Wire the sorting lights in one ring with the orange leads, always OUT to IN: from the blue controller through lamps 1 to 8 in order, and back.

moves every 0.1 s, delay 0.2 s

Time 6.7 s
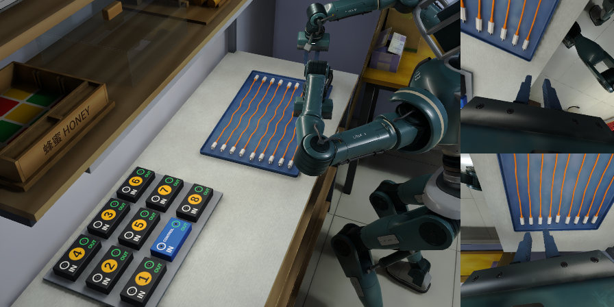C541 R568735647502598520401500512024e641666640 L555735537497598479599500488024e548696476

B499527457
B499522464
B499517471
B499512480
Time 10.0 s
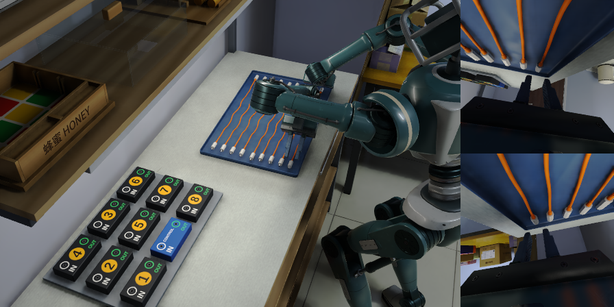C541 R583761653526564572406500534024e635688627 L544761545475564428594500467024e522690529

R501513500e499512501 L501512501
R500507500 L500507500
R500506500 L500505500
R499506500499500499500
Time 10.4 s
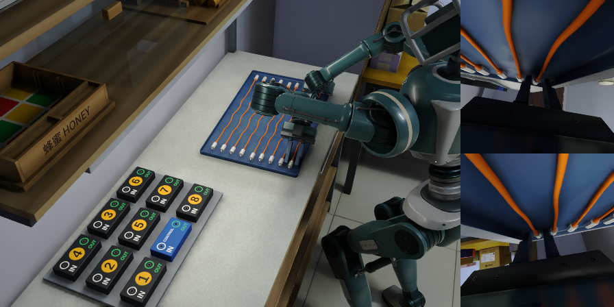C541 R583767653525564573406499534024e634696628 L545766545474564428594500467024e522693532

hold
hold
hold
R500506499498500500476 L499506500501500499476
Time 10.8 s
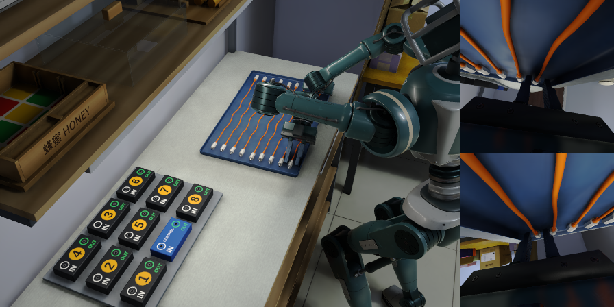C541 R583767653526563573406499534024e634696627 L545766546474564427594501467024e522694532

hold
hold
hold
hold
hold
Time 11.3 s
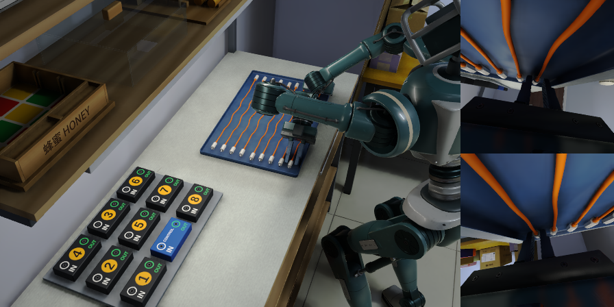C541 R583767653526563573406499534013e634696627 L545766546474564427594501467022e522694532

hold
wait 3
R502488497497501502500 L498488501503499499500
R504471494495503505500 L496471504506498499500
R508463493495507509500 L493465508511496499500
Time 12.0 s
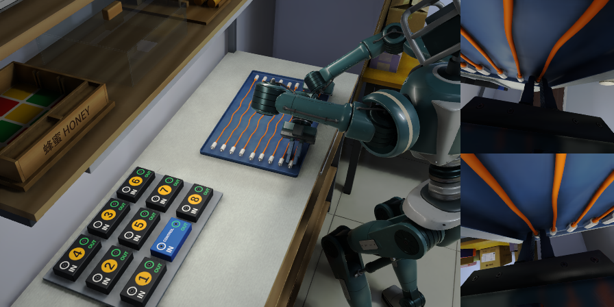C541 R583767653526563573406499534013e634696627 L544766546474563427594501466013e522694532

R510471490494510512500 L490471512513495499500
R508479492493510514500 L485479516514495500500
R506482495492510514500 L483483520514495500500e500489482
R503486499492511514500 L483486524515496500500e500491485
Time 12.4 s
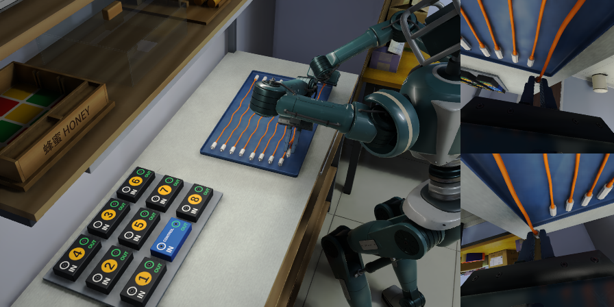C541 R586755650524572565410491543013e641686632 L541754549478574436596504472013e521687522

R500490503493511514500 L481489528515496500500e500495490
R498493506493510514500 L479493531515495500500e500498494
R496494508493510514500 L478495535515495500500e500498498
R493495510493510514500 L478495537515495500500e501498504
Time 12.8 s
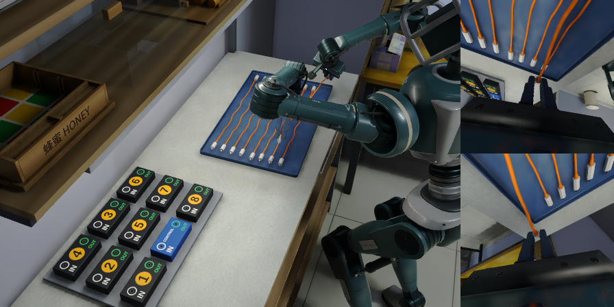C541 R587749649517583553421480558013e649682638 L534748558482586452597509480013e521684515

R490495511493510514500 L476495540515495500500
R488495513493510514500 L476495542515495500500
R487494514493510514500 L477495544515496499500
R485494515493510514500 L477494546516496500500
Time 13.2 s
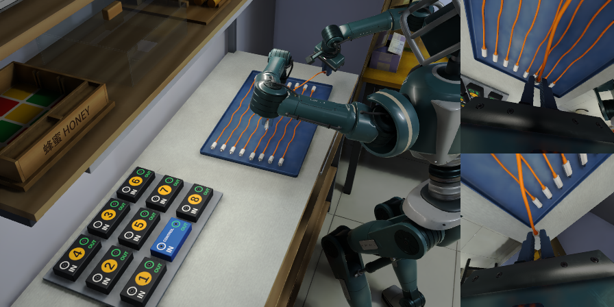C541 R584746653506591541435472571013e655683642 L524745574485594470599513490013e521683517

R484493515493510514500 L477494547516495500500
R483494515493510514500 L478494547515495500500
R482494516493510514500 L478494547515495500500e504500519
R481494516493510514500 L480494547516495500500e504501519
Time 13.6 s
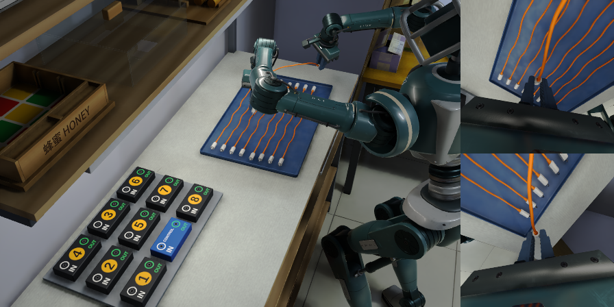C541 R578743659493595530453470583013e658685644 L513743592486599491599514500013e522684523

R480493515493510514500 L481494546516495500500e504504520
R480494514493510514500 L482494545515495500500e505506521
R480494513493510514500 L483494544515495500500e506505520
R481495511493510514500 L486495542516495500500e505506518
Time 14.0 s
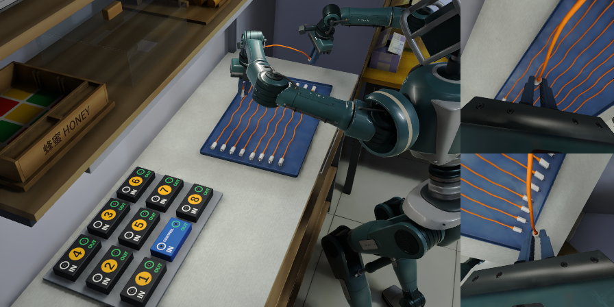C541 R571741665479595522470472591013e658688644 L505740609486599509599513509013e523685531

R481495510493511514500 L487495540516495500500e505507516
R482495508493511514500 L490496537516495500500e504506513
R483496505493510514500 L493496534515495500500e503508512
R485496503493510514500 L495497530515495499500e502507507
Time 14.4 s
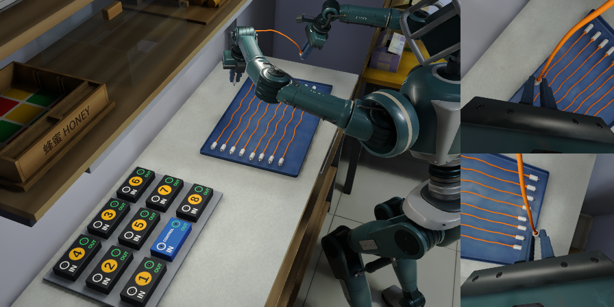C541 R561738670462591515492480598013e656692644 L497737629484593532598509520013e525687539

R486498500493510515500 L497498527516496499500e500507501
R488499496493510515500 L499499522515495500500e498508496
R491499494494509513500 L502499517514495500500e496508495
R495499496496506508500 L503499509509497500500e497503494
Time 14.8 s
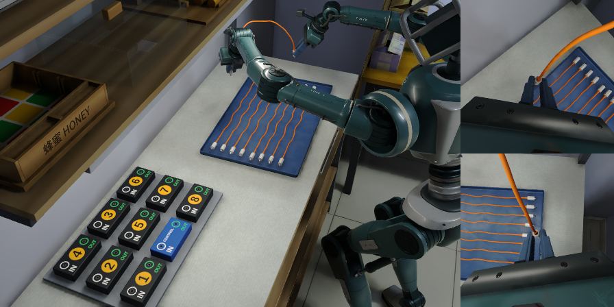C541 R554736671446583512510492599013e658695645 L494736642482584551596504528013e526690543

hold
hold
L499500500
hold
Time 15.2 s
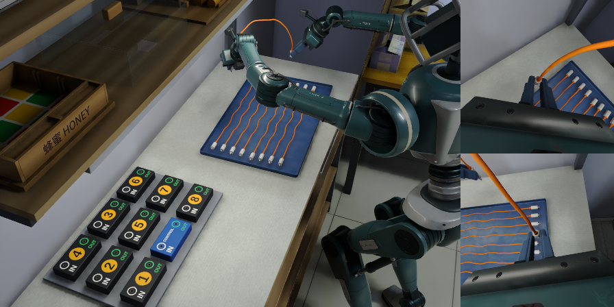C541 R552736669437577512519500598013e661697647 L494736647479577561595500533013e525692541

hold
hold
B500502503
B499505509
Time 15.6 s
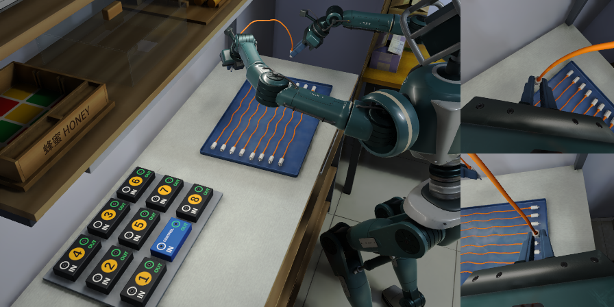C541 R552736669437577512519500598013e661697647 L494736647479577561595500533013e525692541

R499500499 B497510517
B496514524
B495519529
L500500500 B494522535
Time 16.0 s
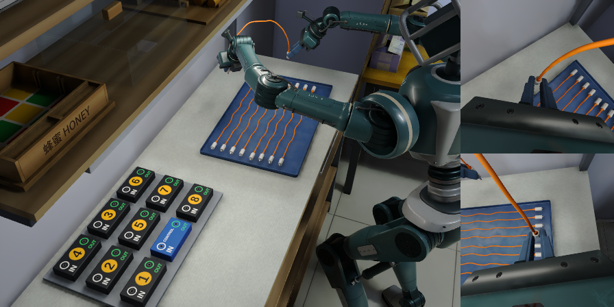C541 R547736665437577510516500599013e657697645 L490736642477577560594501535013e524692537

B493525541
B492528546
B492531550
B491533554
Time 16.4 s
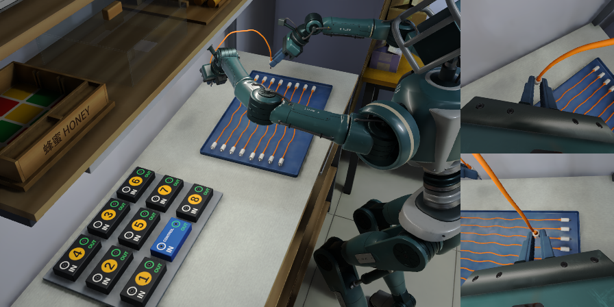C541 R531736650436577505508500600013e639697638 L476736622472577558590500543013e518692517

B490535557
B489536560
B489537562
B489538563
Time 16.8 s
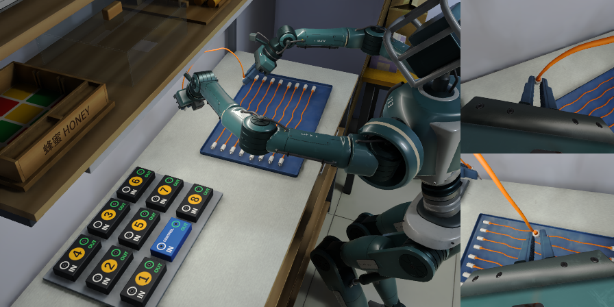C541 R503736615436577494491500600013e614697624 L454736577463577552582500558013e513692485

B489539563
B489539563
B489537561
B489536559
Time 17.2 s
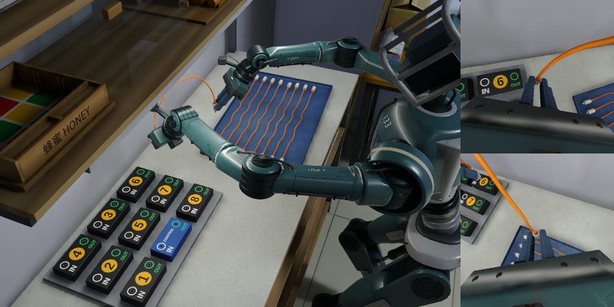C541 R482736578438577484475500597013e587697602 L440736533455577545571500570013e514692447

B490534556
B491533553
B492530549
B492527545
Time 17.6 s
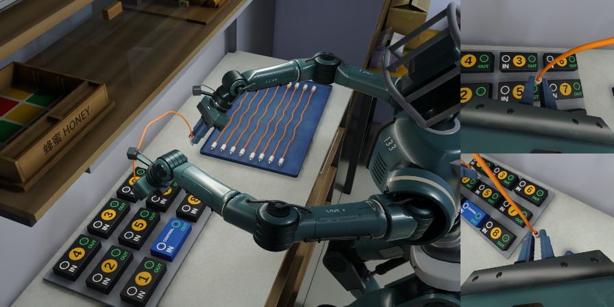C541 R466736529442577472456500590013e566697577 L433736477447577536556500583013e522692411

B493524539
B495521534
B496517528
B497513522
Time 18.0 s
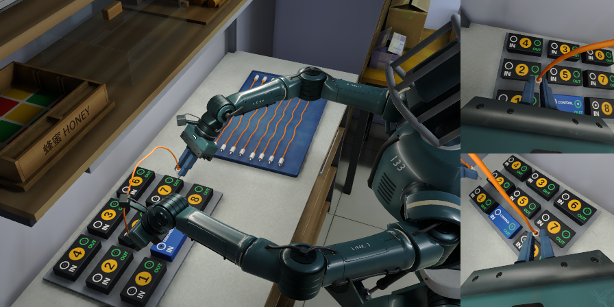C541 R460736494447577464444500583013e554697556 L435736438442577528544500590013e532692385

B498509514
B499505507
hold
hold
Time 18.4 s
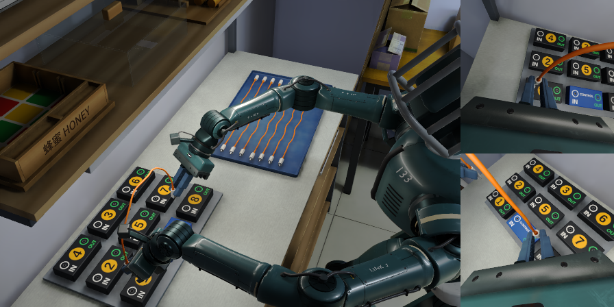C541 R459736477449577461439500579013e548697544 L438736419441577524538500593013e538692373

hold
hold
hold
R502515492 L500515501
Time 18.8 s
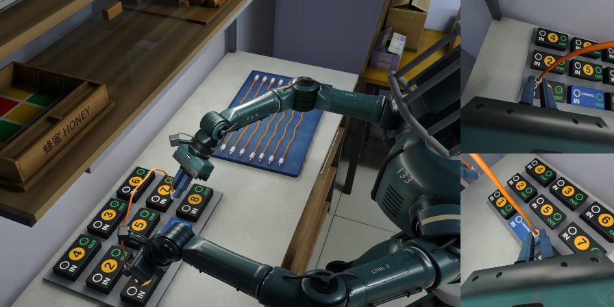C541 R459736476449577460438500579013e548697544 L438736418440577524538500593013e538692372

R503530485 L499528502500499500500
R501534485500499500500 L498532502
R499527491 L498525502
R500519496 L499517502
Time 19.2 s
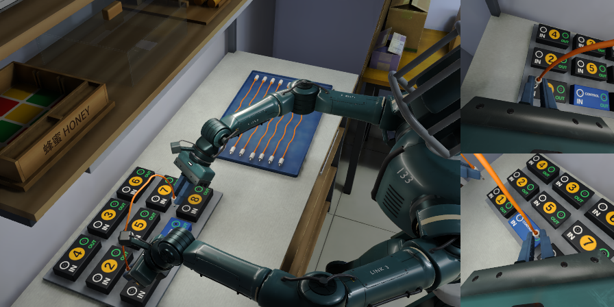C541 R460742473450577460438500579013e547700542 L438741419440577523537500593013e538694373

R500512498 L499511501
R500506500 L500506500
L500503500501500500500
hold
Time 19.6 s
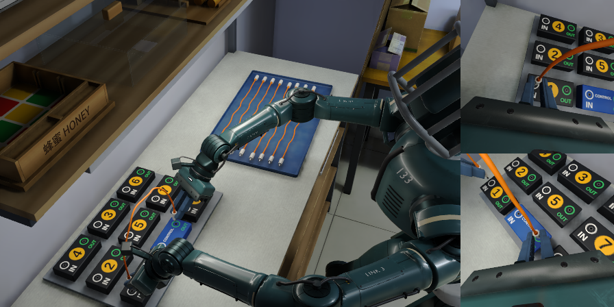C541 R460751470450577460438500578013e547705540 L437750419440577523537500593013e537698374

L500500499
R500500500
hold
hold
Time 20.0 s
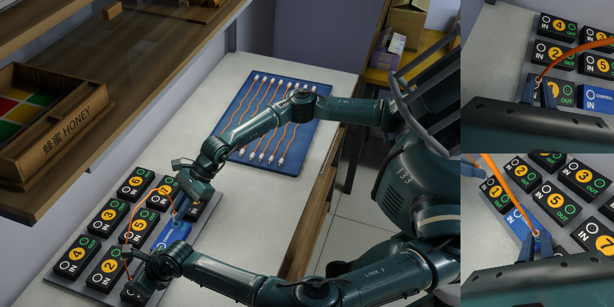C541 R460751470450577460438500578013e547705540 L437751419440577524537500593013e537699374

R501503500 L500503499
R501507500 L501506498
R501509500 L501509498
R500509500 L501509499
R501509500501500500500 L500509500
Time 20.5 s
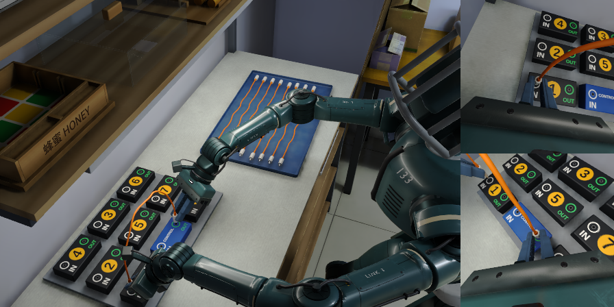C541 R460753471450576460438500578013e547706540 L437752419440576524537500593013e537699373

R501512501501500499500 L501510500499500499500
R501515501501500498500 L501513499499500498500
R501517501502500496500 L501516499499500497500
R501520501 L501518498498500496500
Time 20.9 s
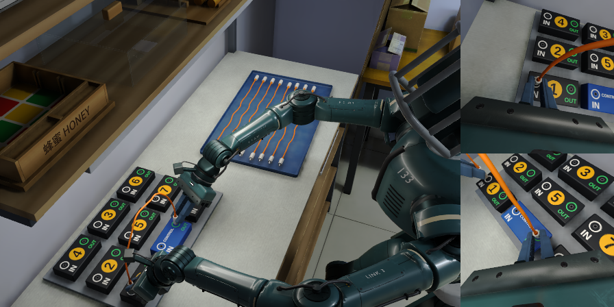C541 R460754470448575459438500578013e547707541 L437754419439576524537500593013e537700373

R502523501503500495500 L502520498498500495500
R502523501 L502519498
hold
hold
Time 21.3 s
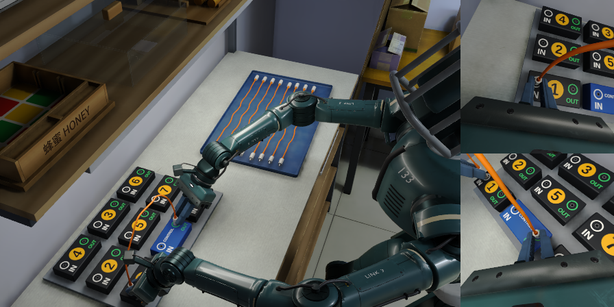C541 R460756470449576460438500578013e547708540 L437755419440576524537500593013e537702374

R501512500502500497500 L501511499498500497500
R501506500501500498500 L501505499499500498500
R500502500 L500501499
R500499499500500499500 L500499499500500499500
R500498499 L500498499
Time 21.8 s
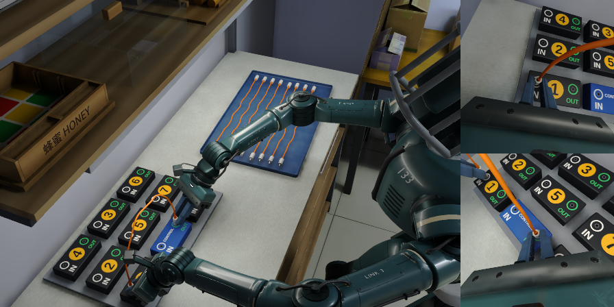C541 R460756470449576460438500578013e547707540 L437755419440576524537500593013e537701374

hold
hold
R506498497 L506499497
R512499494 L513499494
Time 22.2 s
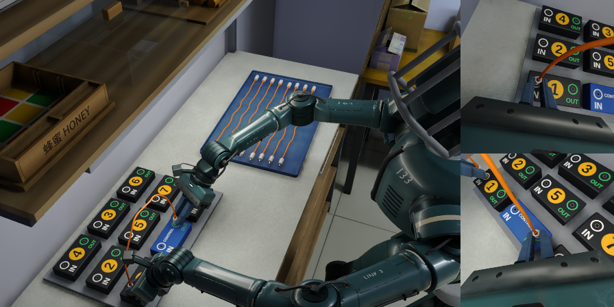C541 R460756470450577460438500578013e547707540 L437755419440577524537500593013e537701374

R518499491 L519500492
R522500489 L521501491
R522501488 L519501491
R520501489 L517502492
